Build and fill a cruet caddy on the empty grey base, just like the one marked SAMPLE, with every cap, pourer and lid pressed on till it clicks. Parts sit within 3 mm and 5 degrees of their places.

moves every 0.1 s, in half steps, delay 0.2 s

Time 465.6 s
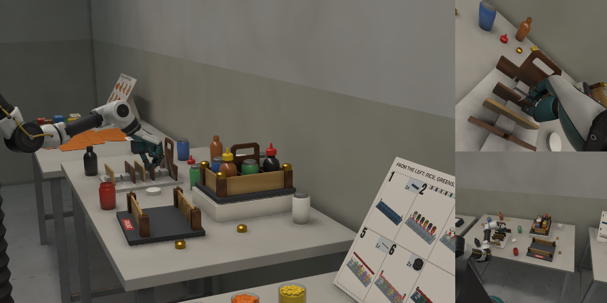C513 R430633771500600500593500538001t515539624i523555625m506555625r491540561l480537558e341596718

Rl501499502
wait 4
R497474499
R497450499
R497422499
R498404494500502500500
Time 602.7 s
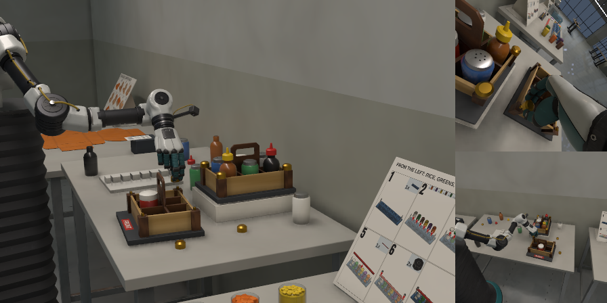C513 R459621687501600500531500405019t514529624i524562625m506564625r490543556l478542551e370576701

R498514501
R498512501
R498508501
R497508502
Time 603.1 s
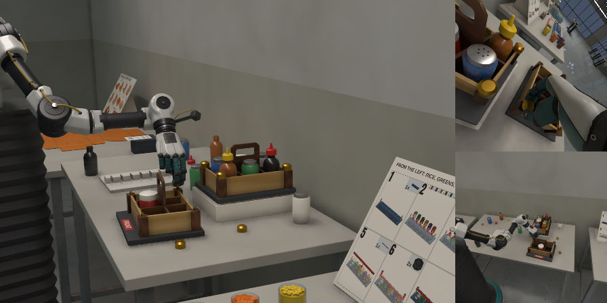C513 R459624687500600499531499405019t514529624i524562625m506564625r490543556l478542551e370578703

hold
hold
R498496501
R497484502
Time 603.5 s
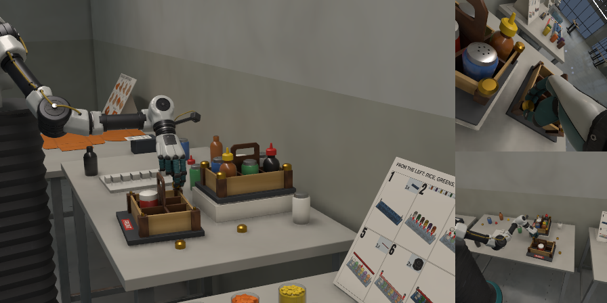C513 R459625687501600499531499405019t514529624i524561625m506564625r490543556l478542551e370578704

R497476502
R499470503
R498478504t503516496
R497488502
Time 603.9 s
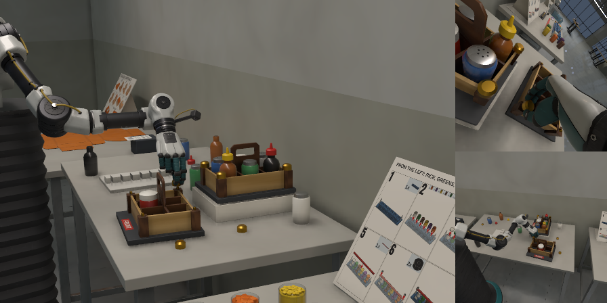C513 R460622687500600499531499405019t514529624i524561625m506564625r490543556l478542551e370576702

hold
hold
R500510500498500501500
R500520500495500503500
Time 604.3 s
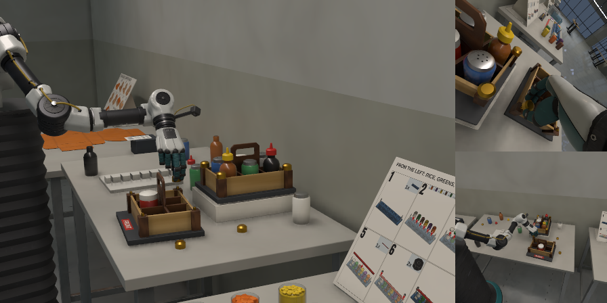C513 R459620687500600499531499405019t515529624i524562625m506564625r490543556l478542551e370576702

R499522503
R499514503
R498510501
R496510500
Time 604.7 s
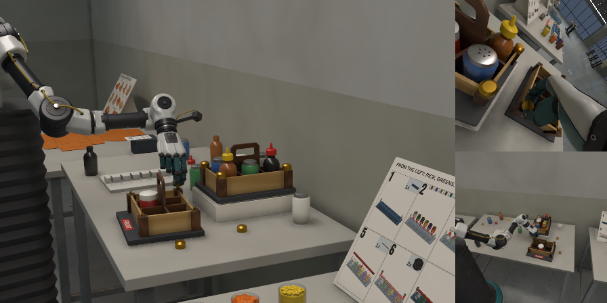C513 R460625687498600497531498405019t515529624i524562625m506564625r490543556l478542551e371578706

hold
hold
R498508501
hold
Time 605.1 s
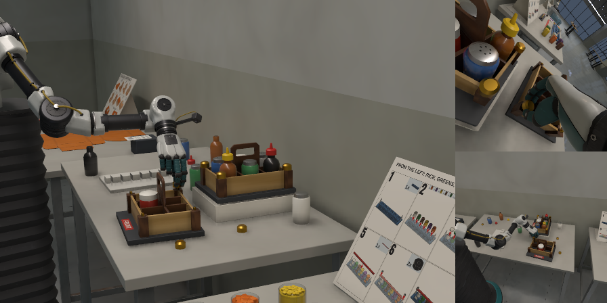C513 R460625687499600497531497405019t515529624i524562625m506564625r490543556l478542551e371578706

hold
R497498502
R497486502
R497476502
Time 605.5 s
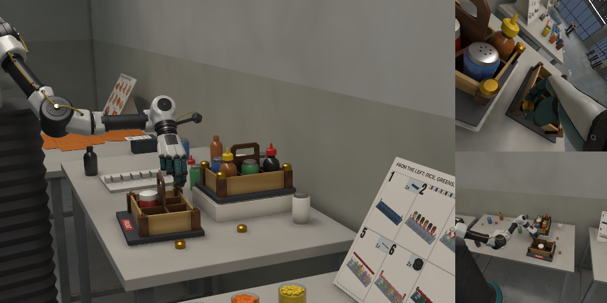C513 R460625687499600497531498405019t515529624i524562625m506564625r490543556l478542551e371578706

R498470501
R497478502
hold
hold
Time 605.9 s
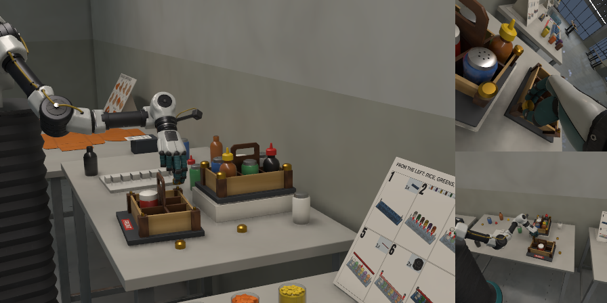C513 R460621686499600497531498405019t515529624i524562625m506564625r490543556l478542551e371577704

hold
R498508501501500502500
R498520501
R498522501
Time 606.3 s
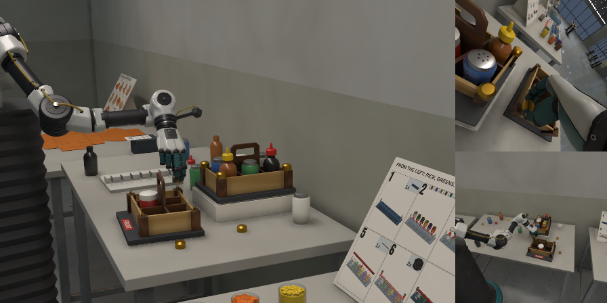C513 R460621686498600497531498405019t515529624i524562625m506564625r490543556l478542551e371577704

R497514502t500516495m501493498
R498508501
R497510502
R497510502
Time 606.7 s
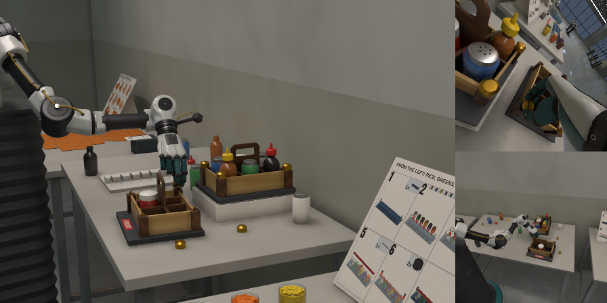C513 R460625686498600497531498405019t514529624i524562625m506564625r490543556l478542551e371578706

hold
hold
R497498502t502515496
R497488502
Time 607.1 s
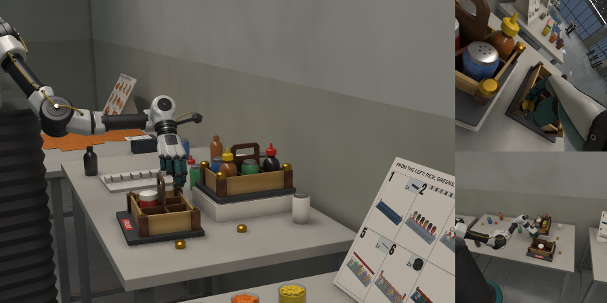C513 R460625686498600497531498405019t514529624i524562625m507565625r490543556l478542551e371578706

R498478501
R499470503
R497476502
hold
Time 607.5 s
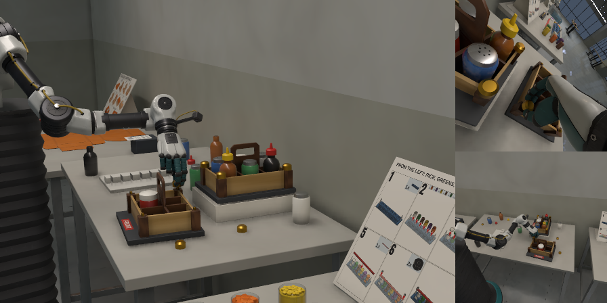C513 R460623686498600498531498405019t514529624i524562625m507565625r490543556l478542551e371577704

hold
Rt503516496
R498498501498500501500
R499508503497500502500
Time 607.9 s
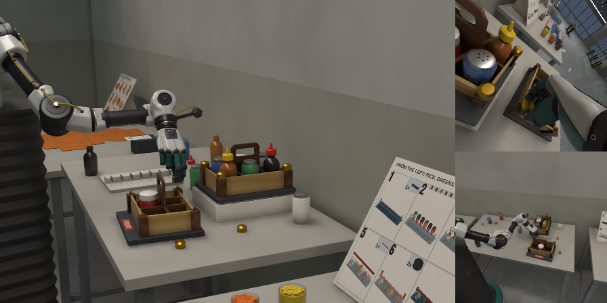C513 R460621686498600498531498405019t514529624i524562625m507565625r490543556l478542551e371577704

R498520504497500502500
R498520504497500502500
R498514501
R498510501
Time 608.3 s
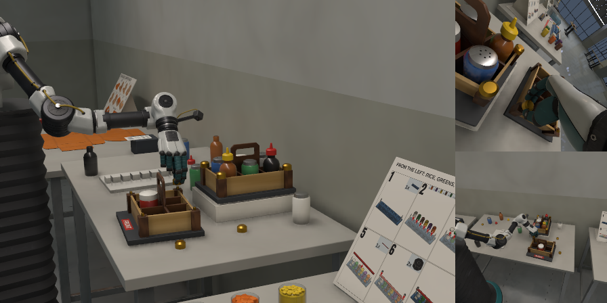C513 R460624687496600496531497405019t515529624i524562625m507564625r490543556l478542551e372578707

R497512502
hold
hold
R498500501
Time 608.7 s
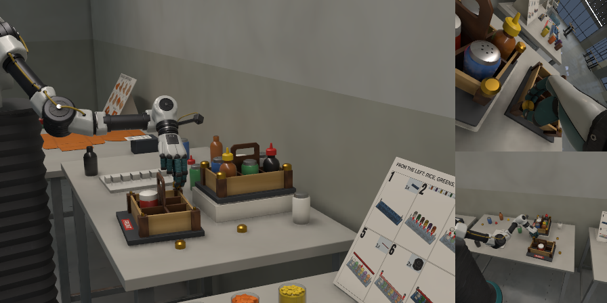C513 R460625686496600495531496405019t515529624i524562625m507564625r490543556l478542551e372579708

R497488502
R497480502500500500500
R497472502
R497478502
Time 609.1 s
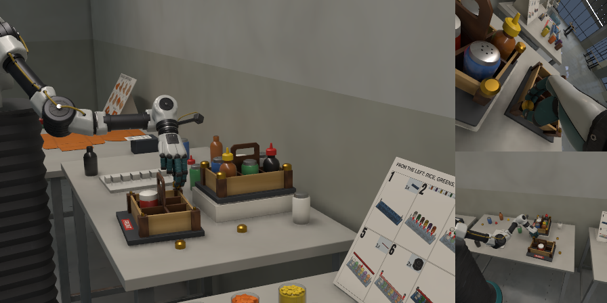C513 R460624686496600495531497405019t515529624i524562625m507564625r490543556l478542551e372578707

hold
hold
hold
R498506501501500502500
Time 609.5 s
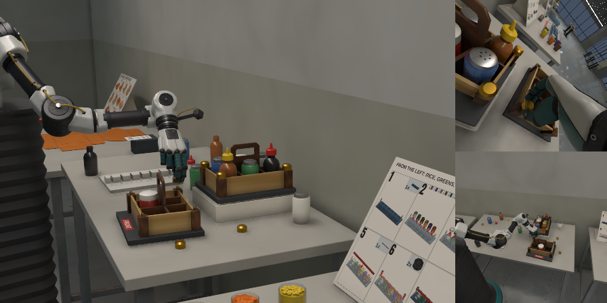C513 R460621687496600495531497405019t515529624i524562625m507564625r490543556l478542551e372577706

R498514504
R498514504
R498510504
R497508502
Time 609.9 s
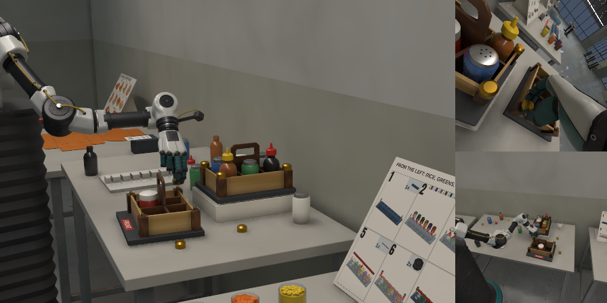C513 R460624687495600496531497405019t515529624i524562625m507564625r490543556l478542551e372578707

R498506501
R497504499
hold
hold
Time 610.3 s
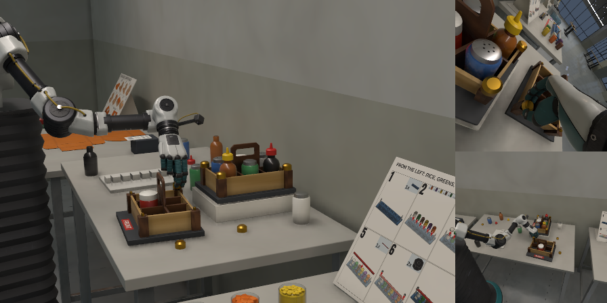C513 R460626687495600496531498405019t515529624i524562625m507564625r490543556l478542551e372579708

hold
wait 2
R496494500
hold
hold
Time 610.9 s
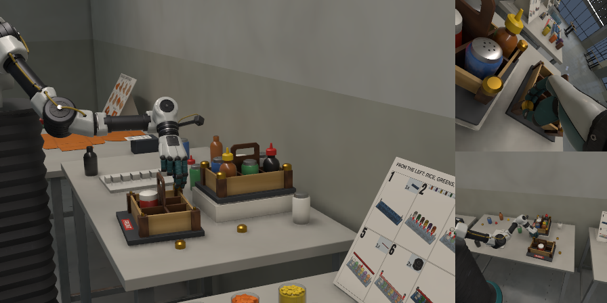C513 R460626687495600496531497405019t516529624i524562625m507564625r490543556l478542551e372579708

hold
R497498499t500508498i499496499m500496499
R497500499t499500500i500499500m500499500
R496496500t500498500i500502500m500502500
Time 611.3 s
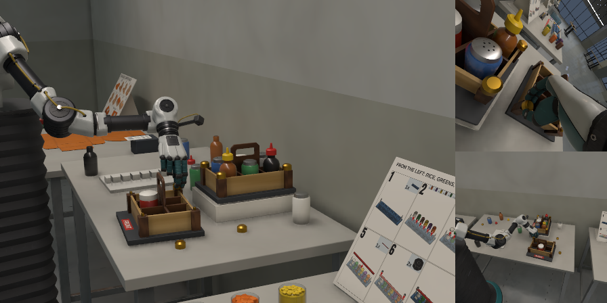C513 R460626687495600496531497405020t516529625i524562625m507564625r490543556l478542551e372579708

R496490500t500496500i500504500m500505500
R494482499t500495500i500508500m500507500r500499502l500499501
R493476500i499507500m500505500r500500504l500500503
R494478502t500498500m500502500r500499504l500499503
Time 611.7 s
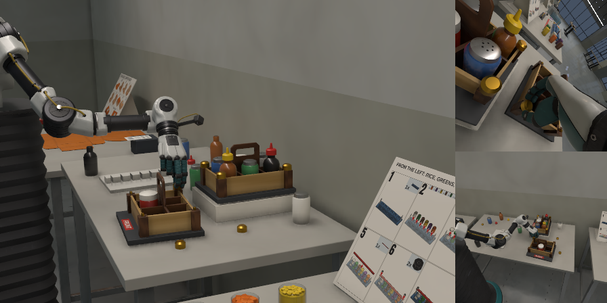C513 R459625686495600496531497405028t516524625i524566626m507569625r490543556l478542551e372578707

R497484502i500501500r500497504l501497504
Rt500501500r500498504l501498505
Rr500498504l500500503
Rr500500502l500501503
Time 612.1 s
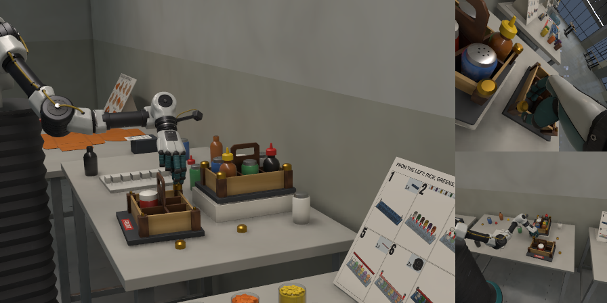C513 R459622686495600496531497405033t515523625i524571626m507571625r490540562l479539556e371577705

Rr500500502l500500502
Rr500500502
Rr500500502
hold
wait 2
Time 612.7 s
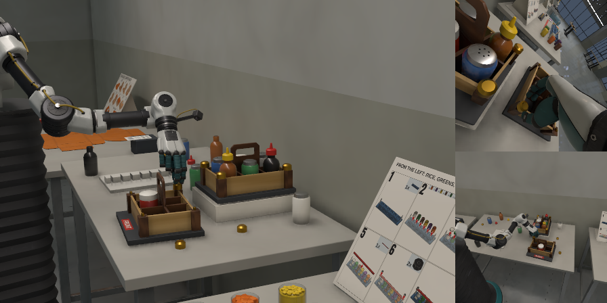C513 R459622686495600496531497405033t516523625i524571626m507571625r490540566l478539560e372577706

Rt499506500i500494500m499494500
hold
Rt500506500i500494500m500494500
Rt500506500i500494500m500494500
Rt500505500i500494500m500495500
Rt500505500i500494500m500494500
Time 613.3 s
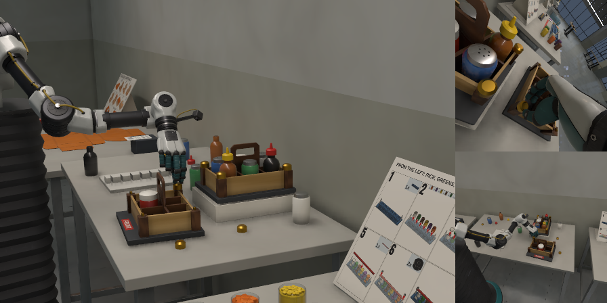C513 R459622686495600496531497405018t515530625i524563626m506563626r490540566l478539560e372577706

Rt500506500i500495500m500494500
Rt500505498i499497499m500497499r500500499
Rt500501499r500501500
Rt500501500i500499500m500499500
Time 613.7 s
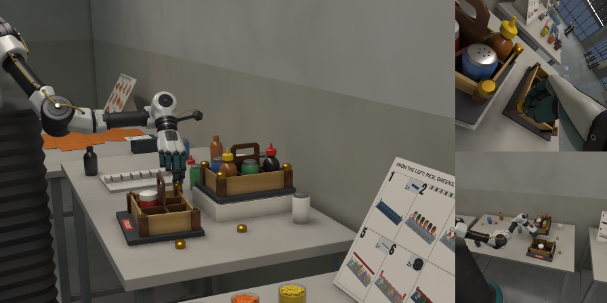C513 R459622686495600496531497405005t515537625i524557626m506557625r490540566l478539560e372577706

hold
hold
R498498504
R498500504
R498504501
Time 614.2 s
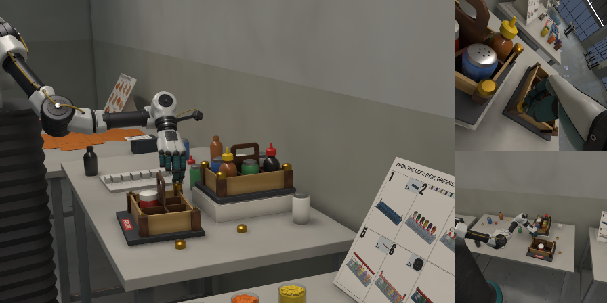C513 R459622686495600496531497405003t515538625i524556626m506556625r490541566l478539560e372578706

R498508501
R498510501
R497516502m500501500
R497518502501500502500
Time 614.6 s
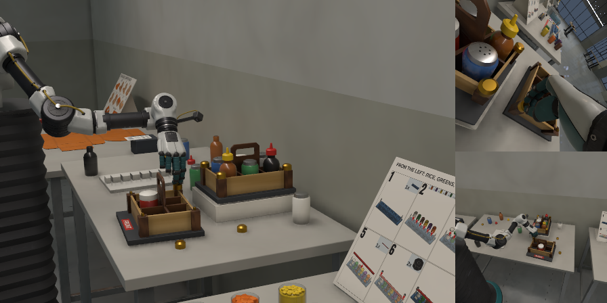C513 R459623686495600495531497405003t515538625i524555626m506555625r490541566l478539560e372578706

R497518502
hold
Rt500499500
hold
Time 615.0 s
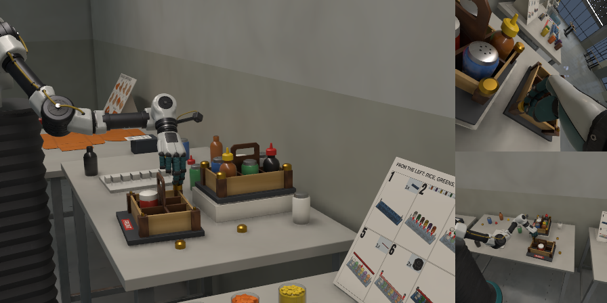C513 R459624687496600496531497405003t515538624i524555626m506556625r490541566l478539560e372578707

R497506502t500486500i501514500m501514501
R497488502t500471499i499527499m501525500
R500456507498498501500t500467499i499526498m500525500
R501422516498496501500t500482499i499514499m500513500
R505420544499488506500t500498500i500502500m500503500
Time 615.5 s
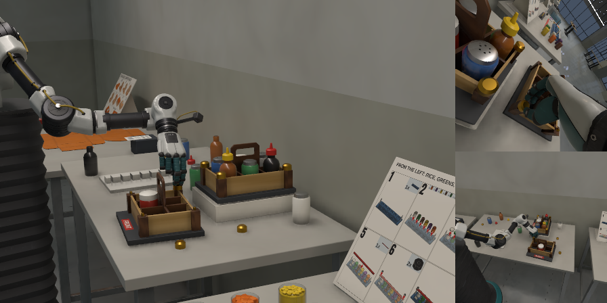C513 R459622686495600496531498405038t515520624i524574625m507573625r490541566l478539560e372577705

R514444586498476511500t500505501m500498500
R522474614494468513500t500505501i500498501
R526496623492464514500
R527506625491462515500
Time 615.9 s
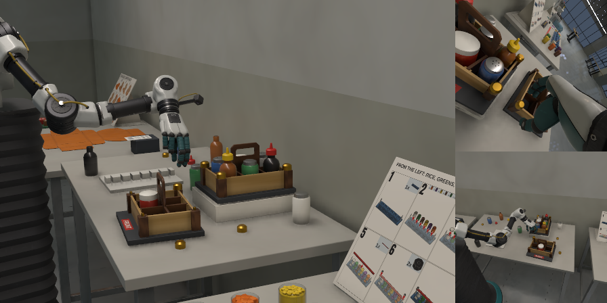C513 R461609699490599493543498410053t515512624i523580625m507580625r490541566l478539560e377578716

R527508625491462515500
R523508623491464513500
R521512619490464511500
R518520603492468510500
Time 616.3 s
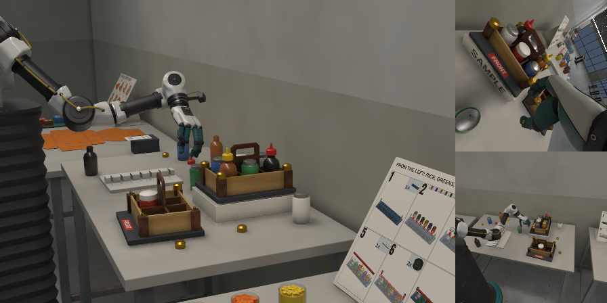C513 R467611725482597483566499425051t515514625i523580625m507579625r490541566l478539560e382580740

R511532569494480506500
R503530534497490502500
R499516510
R498500501
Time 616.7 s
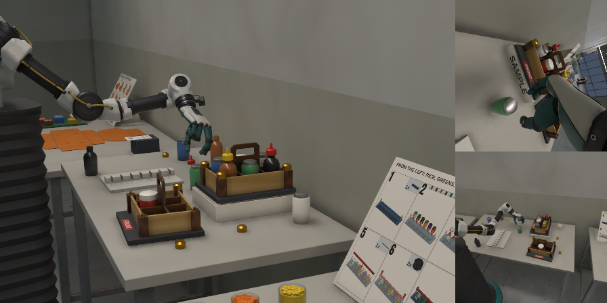C513 R471616743480594474579500439051t515514625i523580625m507579625r490541566l478539560e383579753

hold
hold
R494492502500484500500
R494490502500470500500
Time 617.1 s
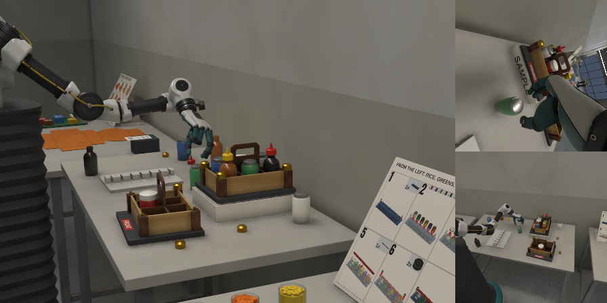C513 R471618744480594474580500439051t515514625i523580625m507579625r490541566l478539560e383579754

R493494500500464500500
R493500500500468500500
R494502499500480500500
hold
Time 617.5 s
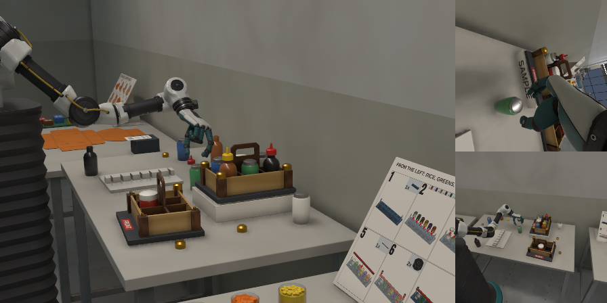C513 R471617744486594470590500457051t515514625i523580625m507579625r490541566l478539560e378584748

hold
hold
R497492502502486499500
R497488502502470499500
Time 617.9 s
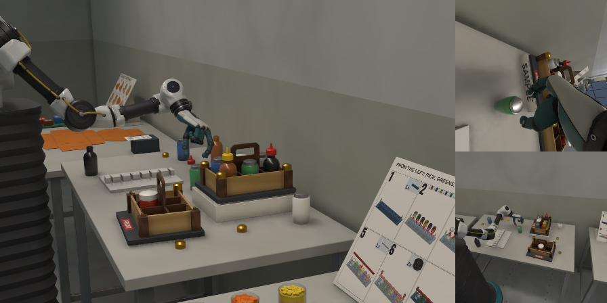C513 R471618744487594469593500462051t515514625i523580625m507579625r490541566l478539560e377585747

R493494500500464500500
R494500499499468498500
R496502500500480500500
hold
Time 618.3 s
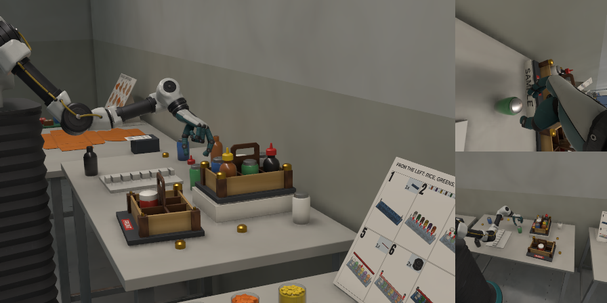C513 R471617744494594468598500482051t515514625i523580625m507579625r490541566l478539560e374588741

hold
R498496501
R498498501499500498500
R497506499499494498500
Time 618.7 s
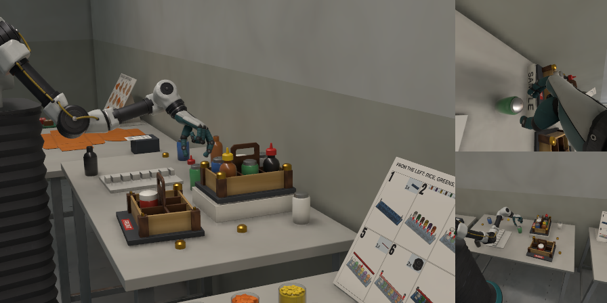C513 R471618744496595468599500488051t515514625i523580625m507579625r490541566l478539560e373588740

R496516500500488500500
R496524500500488500500
R497528499502490499500
R497532499
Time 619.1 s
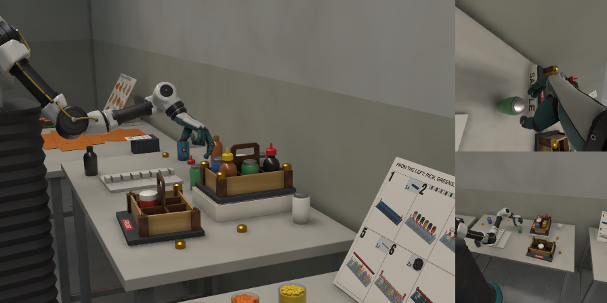C513 R471620744498594467600500493051t515514625i523580625m507579625r490541566l478539560e372589739

R498528501
R497516502
hold
hold
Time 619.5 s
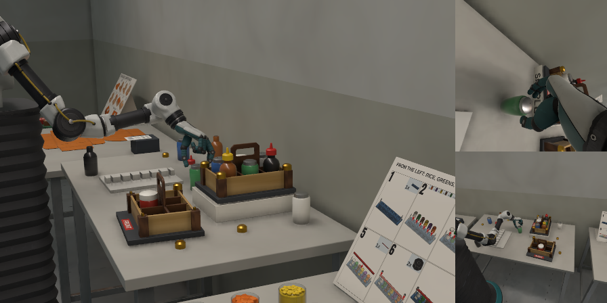C513 R471627744499595468600500496051t515514625i523580625m507579625r490541566l478539560e370591738

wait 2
Rt500504500i500495500m500495500
hold
Rt500504500i500495500m500495500
Rt500504500i500495500m500495500
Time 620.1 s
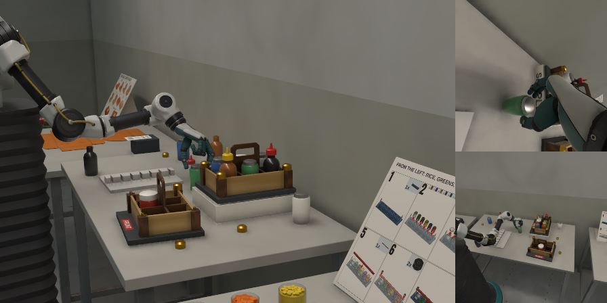C513 R471628744499595468600500496047t515516625i523577625m507577625r490541566l478539560e370591738

Rt500504500i500495500m500495500
Rt500504500i500498500m500495500
Rt500499500i500501500m500495500
Rt500502500i500498500m500499500
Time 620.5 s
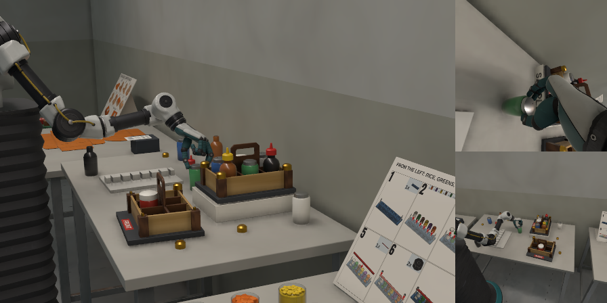C513 R471628744499595468600500496038t515519625i524573626m507571625r490541566l478539560e370591738

Rt501509499i500494499m500497499r500500499l501500499
Rt501511498r500500497l501500498
Rt501511498i500494499m500496499l501500497
Rm500495498l502498499
Rr500500499
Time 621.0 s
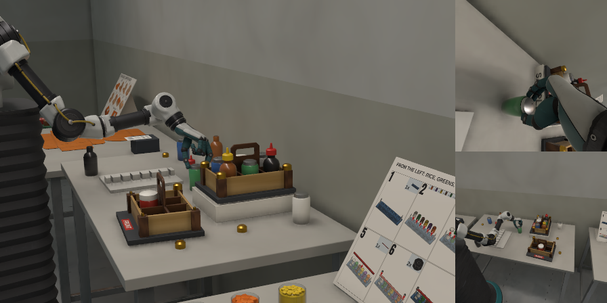C513 R471627744499595468600500496035t515521625i524572626m507570625r490541563l479539557e370591738

Rl501498500
Rl501498501
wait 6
R498474501
R494448494500502500500
R479428463499512498500
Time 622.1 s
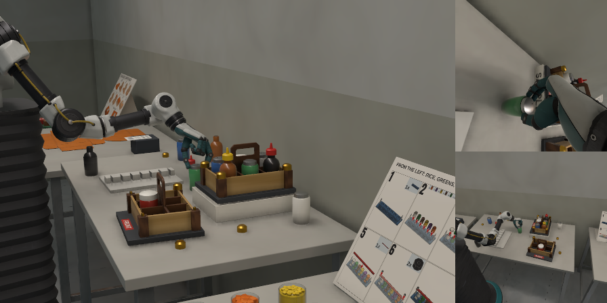C513 R471627744499595468600500496035t515521625i524571626m507569625r490540563l480536558e370590738

R461424428498522501500
R449424404500530500500
R446426397500534500500
R445430391501534502500
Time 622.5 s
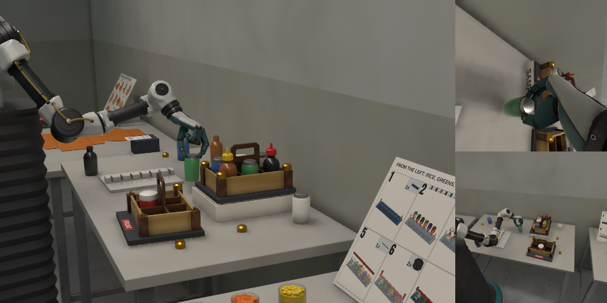C513 R465613733496595468599500485034t515521624i524570625m507569625r490540563l480536558e370588724

R451434389501536502500
R466440379498538501500
R487454375498540501500
R513468371499542503500
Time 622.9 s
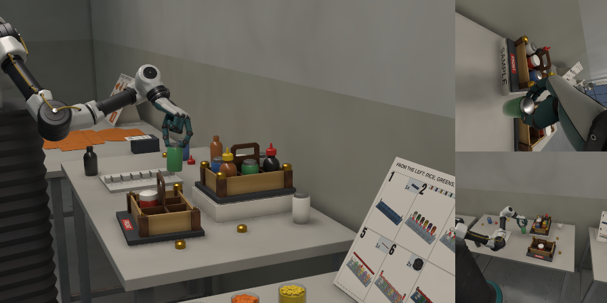C513 R455600710488595471592499461034t515521624i524570625m507569625r490540563l480536558e368573696

R533482373501540502500
R540496380500538500500
R535508388499536498500
R521522406497528499500
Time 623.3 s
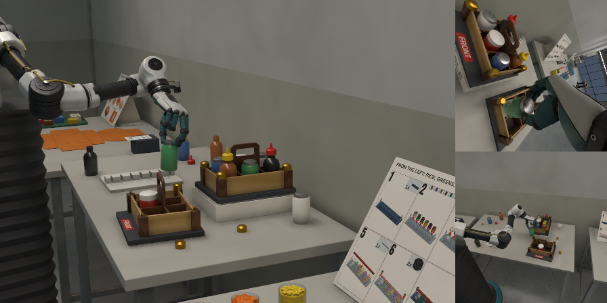C513 R458595682479595476576501435034t515521624i524570625m507569625r490540563l480536558e373561690

R506530420497522499500
R489542445497512499500
R474548469
R473538487
